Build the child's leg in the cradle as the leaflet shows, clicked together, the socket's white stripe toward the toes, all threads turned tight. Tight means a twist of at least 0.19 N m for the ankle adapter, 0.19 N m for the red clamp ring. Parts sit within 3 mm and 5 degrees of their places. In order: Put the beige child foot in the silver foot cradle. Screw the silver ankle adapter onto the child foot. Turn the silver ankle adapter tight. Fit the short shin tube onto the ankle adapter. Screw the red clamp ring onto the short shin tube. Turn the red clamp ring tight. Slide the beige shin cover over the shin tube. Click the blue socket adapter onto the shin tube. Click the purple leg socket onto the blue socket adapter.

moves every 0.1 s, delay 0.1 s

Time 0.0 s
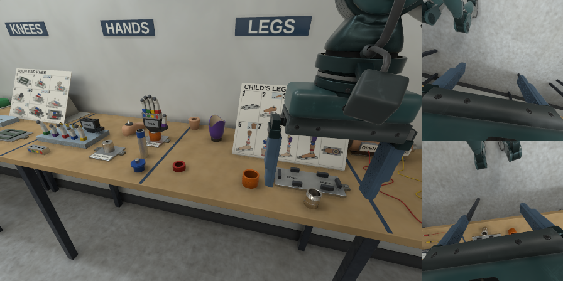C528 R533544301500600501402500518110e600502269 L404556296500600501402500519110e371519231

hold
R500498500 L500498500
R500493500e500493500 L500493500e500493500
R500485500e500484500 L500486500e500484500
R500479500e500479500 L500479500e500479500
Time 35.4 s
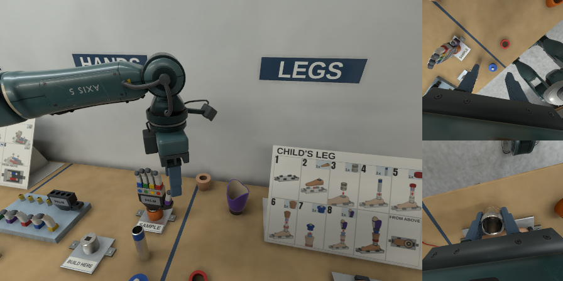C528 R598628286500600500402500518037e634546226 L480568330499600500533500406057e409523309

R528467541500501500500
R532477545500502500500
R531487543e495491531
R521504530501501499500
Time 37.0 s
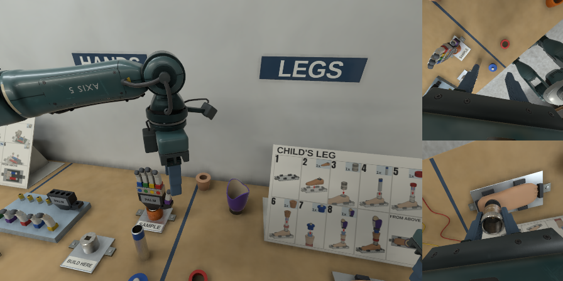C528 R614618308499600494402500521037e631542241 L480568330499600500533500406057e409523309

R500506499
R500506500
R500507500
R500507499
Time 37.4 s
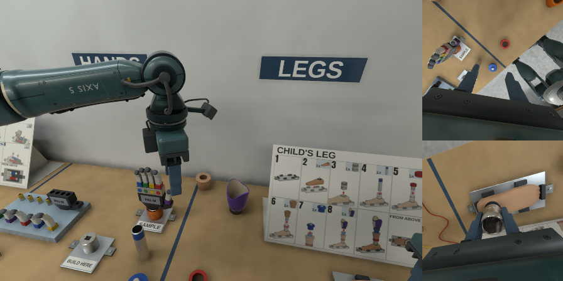C528 R614621308499600494402500521037e631543241 L480568330499600500533500406057e409523309

R500506499
R500504500
R500503500
hold
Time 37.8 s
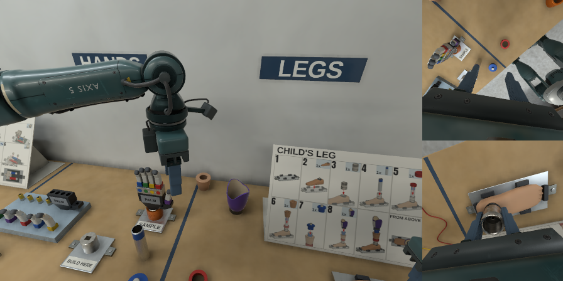C528 R614623308499600494402500521037e631544242 L480568330499600500533500406057e409523309

hold
R500502500499524500500
R499502500500547500500
R500502500500554500500e500499498
R500502500500555500500
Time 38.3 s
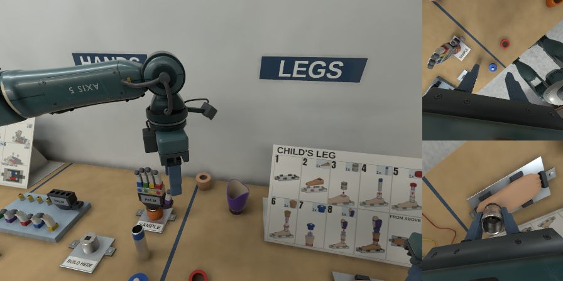C528 R614623308497600495415500553037e631544241 L480568330499600500533500406057e409523309

R500502501499556500500
R500502501500555500500
R500502501500555500500
R501502501500555500500e500500495
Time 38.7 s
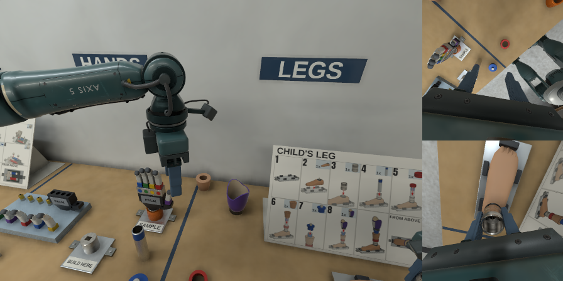C528 R614623308494600499483500598037e632545239 L480568330499600500533500406057e409523309

R501502501500556499500
R501502501500556499500
R501502501500555499500
R501502501500555499500e500498499 Le500501500
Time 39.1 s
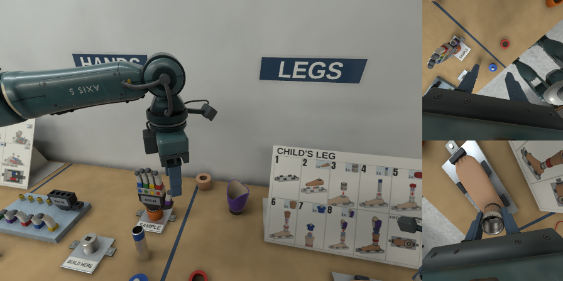C528 R614624308495600504562500579037e632545237 L480568330499600500533500406057e409523309

R501502500500555499500
R501502501499555499500
R501502500499556499500
R501502500500556499500
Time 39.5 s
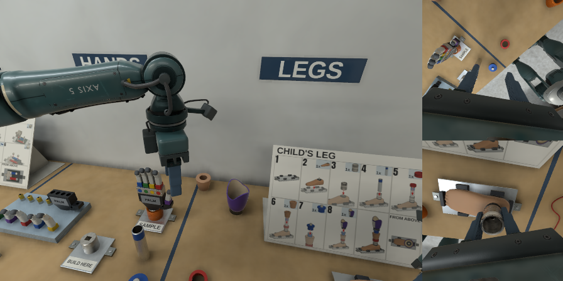C528 R614623309499600507600500507037e633544236 L480568330499600500533500406057e409523309

R501502500500555499500e498499505
R501502500499555499500
R501502500499555499500
R501502500499555499500e498499507
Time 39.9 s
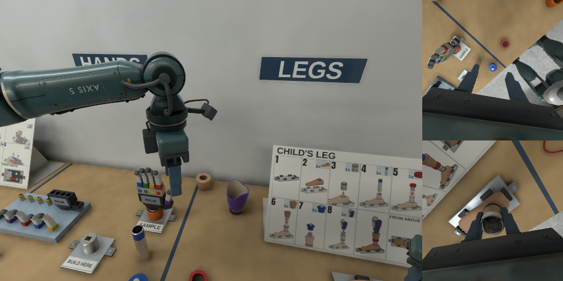C528 R614623309504600505572501430037e632544238 L480568330499600500533500406057e409523309

R501502499500555499500
R501502499500555499500
R501502499499556499500e498500507
R500502500499556499500
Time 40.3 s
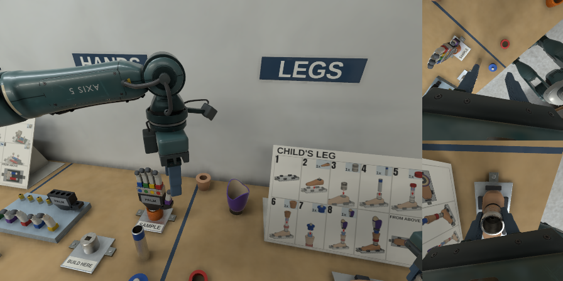C528 R614623308506600501497501400037e632545240 L480568330499600500533500406057e409523309

R500502500499555499500
R500502499500551499500e498500505
R500502499500532499500
R500502500500512500500
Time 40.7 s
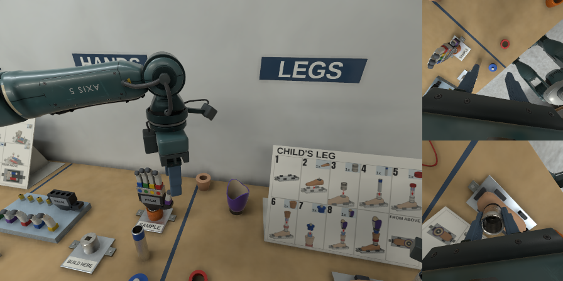C528 R614624308504600495425500434037e631545242 L480568330499600500533500406057e409523309

hold
R500502500499500500500
hold
R500500500500500500500
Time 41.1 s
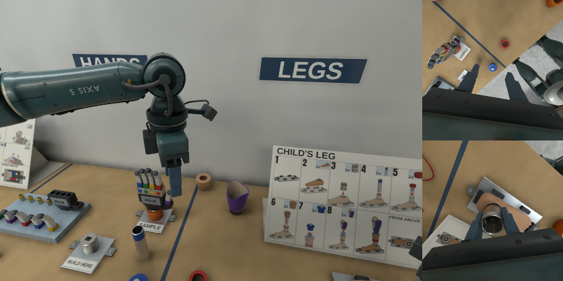C528 R614624308504600495419500442037e631545242 L480568330499600500533500406057e409523309

hold
hold
hold
R500500500500500500514
hold
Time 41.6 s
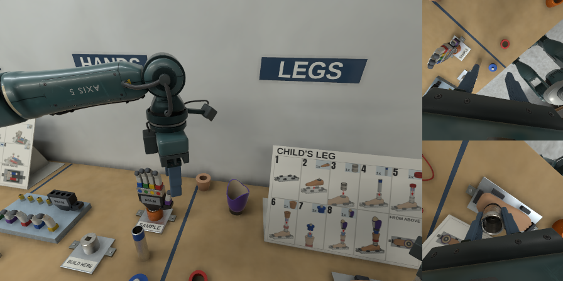C528 R614624308504600495419500442037e631545242 L480568330499600500533500406057e409523309

hold
hold
R500500500500499500500
R501501501499481500500
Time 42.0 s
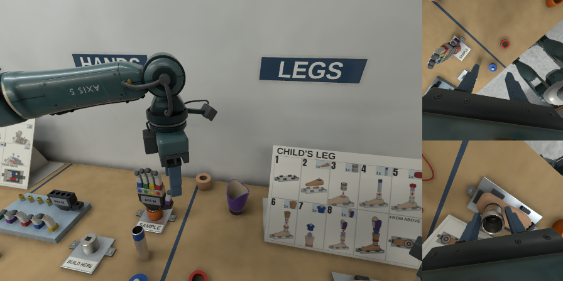C528 R614624308504600495419500442051e631545242 L480568330499600500533500406057e409523309

R501502501499459500500
R501502500500449501500
R500501500500447501500
R500500501500446501500e502498495
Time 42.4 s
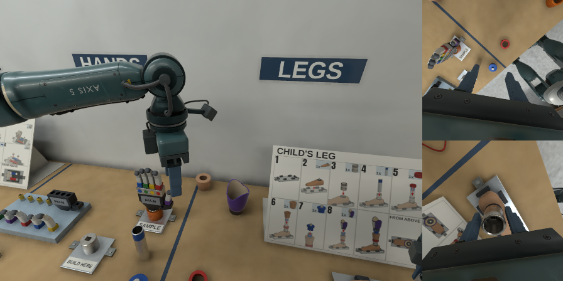C528 R614624308506600497457500410051e631545241 L480568330499600500533500406057e409523309

R501500501500446501500
R501500500501446501500
R499500500501446500500
R499500501500446500500e501498496 Le500500499
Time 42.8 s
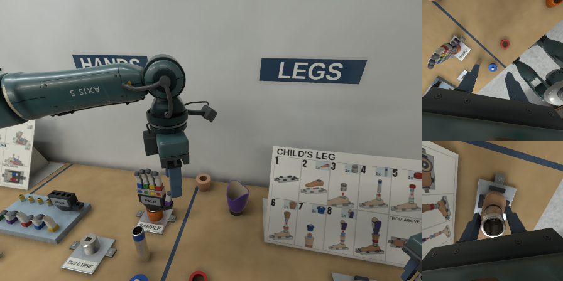C528 R615625308506600503538500407051e632546239 L480569330499600500533500406057e409524309

R500500500500446501500
R500499501500446501500
R499500500500446500500
R499500500500447500500
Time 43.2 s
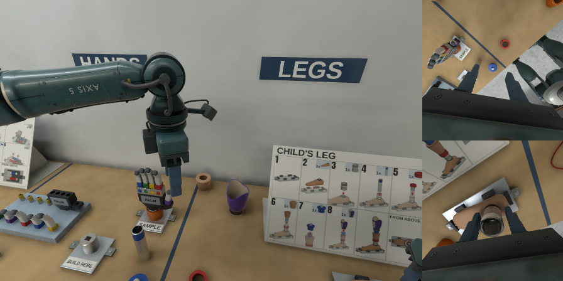C528 R614624309502600506594500465051e632545237 L480568330499600500533500406057e409523309

R500500500500446501500e501498500
R500500500500446501500
R499501500500446501500
R499501499500446500500
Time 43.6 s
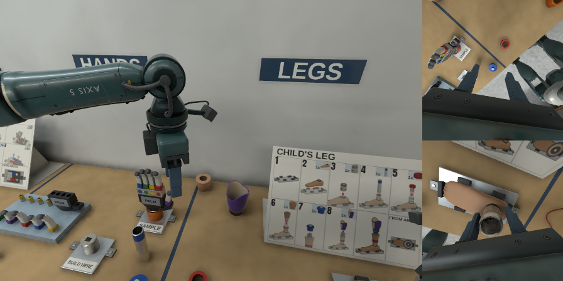C528 R614625309497600506589500545051e632546236 L480569330499600500533500406057e409523309

R499500500500446500500
R499500499500446501500e499497506 Le500500499
R500500500500446501500
R501499500500446501500
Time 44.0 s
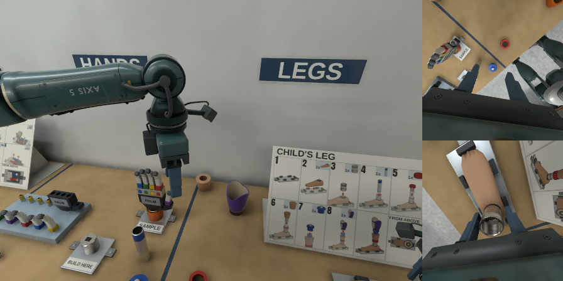C528 R614625308494600501527500596051e632545238 L480568330499600500533500406057e409523309

R500500499500447501500
R499500500500457500500
R500500500500471500460
R500500499500485500460
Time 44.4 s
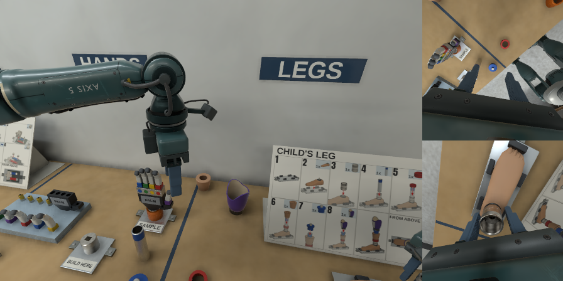C528 R614624308494600497453500588051e631545241 L480568330499600500533500406057e409522309

R500500499500495500460
R500500500500500500460
hold
hold
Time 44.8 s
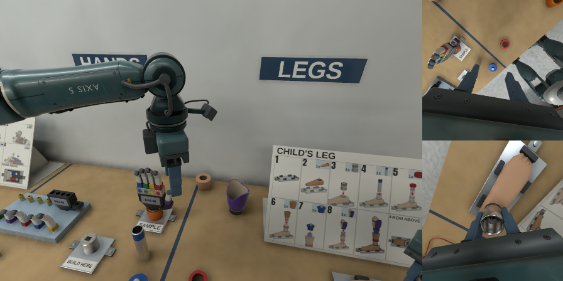C528 R614624308495600496442500581037e631545241 L480568330499600500533500406057e409522309

hold
hold
R501500500500524500500e501498498
R500500501500548499500 Le500503501
R500500501500555499500
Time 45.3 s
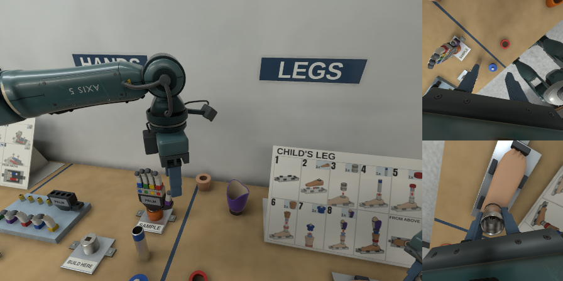C528 R614625308494600497465500594037e632545240 L480569330499600500533500406057e409523309

R500500500500555499500e502499494
R500500501500555499500
R500500501500556499500
R500500500500556499500
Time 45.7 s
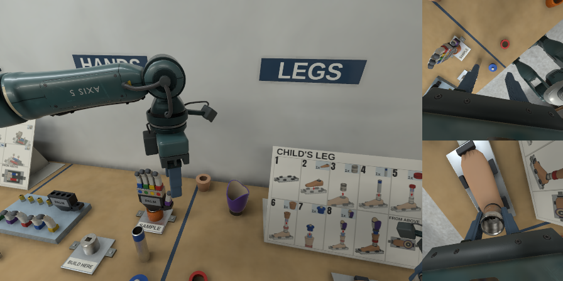C528 R614625309494600503547500589037e632546238 L480569330499600500533500406057e409523309

R501500500499556499500e501499499
R501500500499556499500
R501500500500556499500
R501500500500556499500
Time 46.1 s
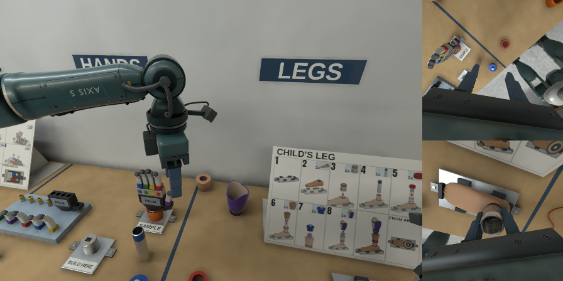C528 R614625309498600507597501523037e632546236 L480569330499600500533500406057e409523309

R501500500499556499500e499497505 Le500500499
R501500500499556499500
R501500500500556499500
R500500499500556499500
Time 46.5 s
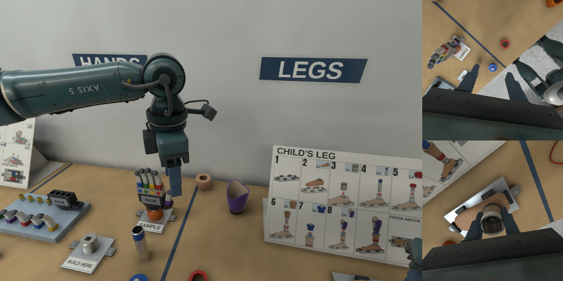C528 R614624309503600506581501441037e632545237 L480568330499600500533500406057e409523309

R500500500499556499500
R500500500499556499500e499499509
R500500499500556499500
R500500499500556499500
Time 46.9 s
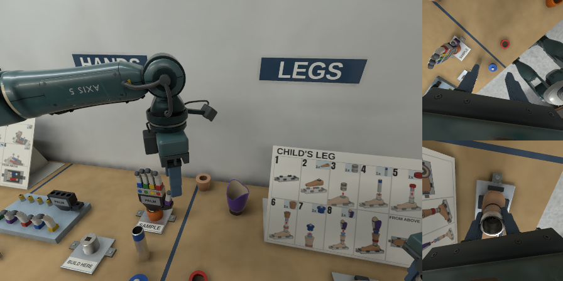C528 R614625308506600501509500400037e632546240 L480569330499600500533500406057e409523309

R500500499500557499500e498498507 Le501500500
R500500500500556499500
R500500500500552500500
R500500500500532500500
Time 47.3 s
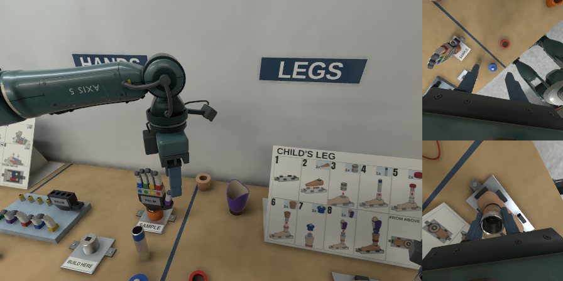C528 R614625308505600496431500428037e631545242 L480568330499600500533500406057e409523309

R500500500500511500500
hold
hold
R500500500500500500514
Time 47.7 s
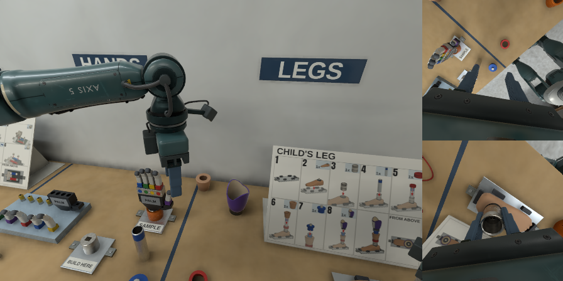C528 R614625308504600495418500442037e631545242 L480568330499600500533500406057e409523309

hold
hold
hold
R500500500500496500500
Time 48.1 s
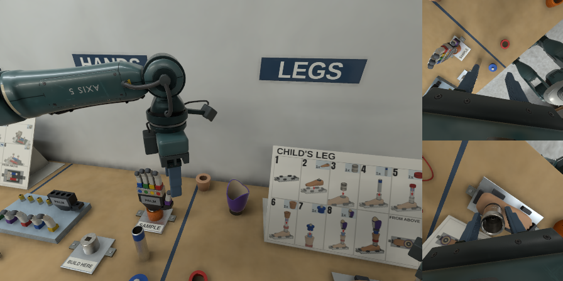C528 R614625308504600495418501442051e631545242 L480568330499600500533500406057e409523309

R500500500500477500500
R500500500500457501500
R500500500500449501500e501498497
R500500500500447500500 Le500503501
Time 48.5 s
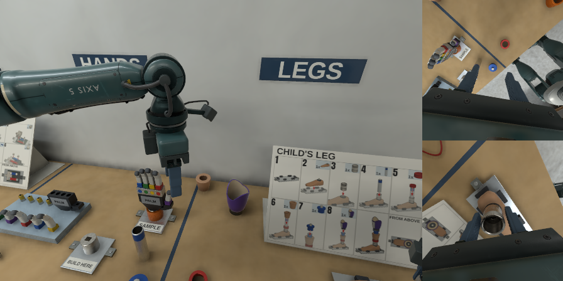C528 R614625308506600497451500413051e631546242 L480568330499600500533500406057e409523309

R500500501500447500500
R500500501500447501500e502499495
R500500501500446501500
R500500500500446500500
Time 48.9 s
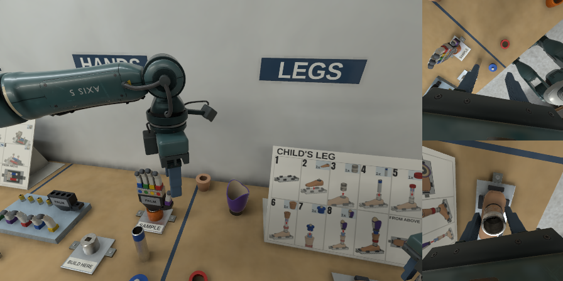C528 R614625308506600502530500405051e632546240 L480569330499600500533500406057e409524309

R500500500500447500500
R500500501500447501500
R499501500500447501500e501498497 Le500500499
R499500500500447500500
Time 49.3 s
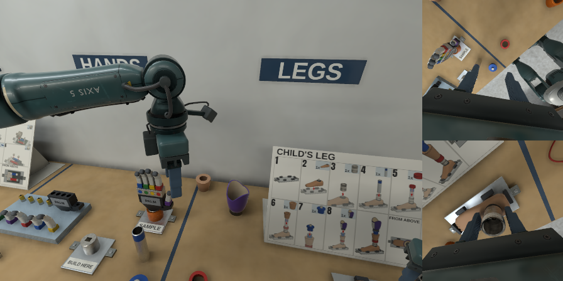C528 R614625309502600506590500457051e632546237 L480569330499600500533500406057e409524309

R499499501500447500500
R500500500500447501500
R500500500500446501500
R500500500500446501500e501499503
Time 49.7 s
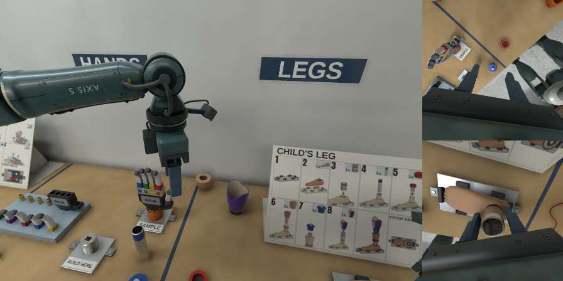C528 R614625309497600506593500536051e632545236 L480568330499600500533500406057e409523309

R499501499500447501500
R499500499500447500500
R499500499500446500500
R500500500500446501500e499498507
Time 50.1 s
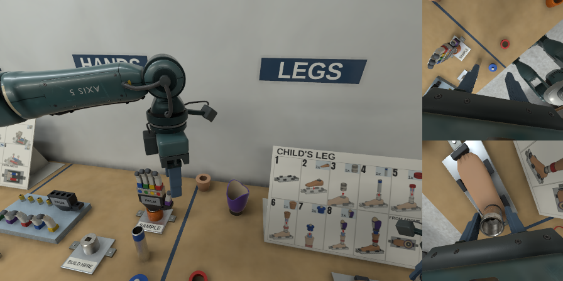C528 R614625308494600502537500593051e632546237 L480569330499600500533500406057e409523309

R500500500500447501500 Le499503500
R500500499500449500500e500499506
R500500500500461500500
R501499500500475501460
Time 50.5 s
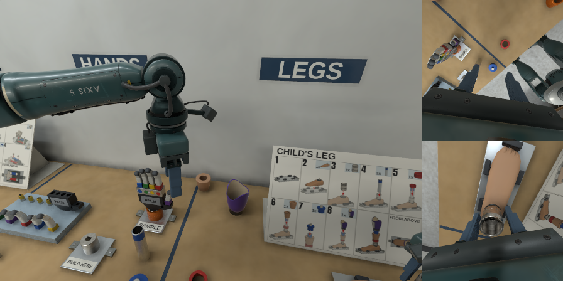C528 R614625308494600497461500592051e632546240 L479569330499600500533500406057e409524309

R501500499500487501460
R500500500500496500460
R499500500500500500460
hold
